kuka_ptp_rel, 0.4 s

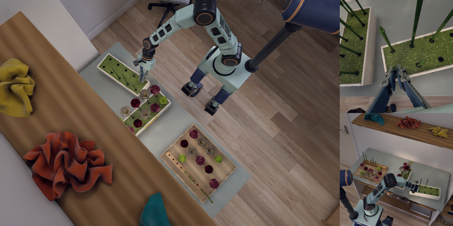R joints 60 30 7 112 46 31 -98, 439 -350 100, 50 5 -87, 10 -100 -1, 7. Torso joints 302. Base. Camera 647 80 1260, -13 -12 -98, -66 75 0

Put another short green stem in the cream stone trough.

PTP_REL {A1 0.37, A2 0.21, A3 0.45, A4 0.39, A5 0.75, A6 -0.85, A7 -0.77}
GRIP(21.7)
